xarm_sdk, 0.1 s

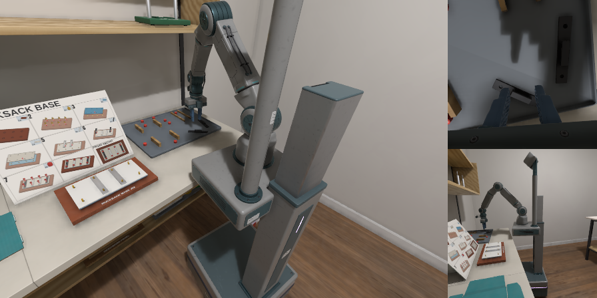R 539 -16 74, -2 0 -100, -2 -100 0, 34. Base. Camera -375 513 593, 64 -53 -56, -59 -80 8
arm.set_servo_cartesian([539.0, -16.2, 74.1, -179.8, 1.0, -1.0])
arm.set_gripper_position(260)
base.move(0.0, 0.0, 0.0)

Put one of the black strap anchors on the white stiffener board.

arm.set_servo_cartesian([564.4, -69.8, 71.0, -179.9, 0.3, -1.8])
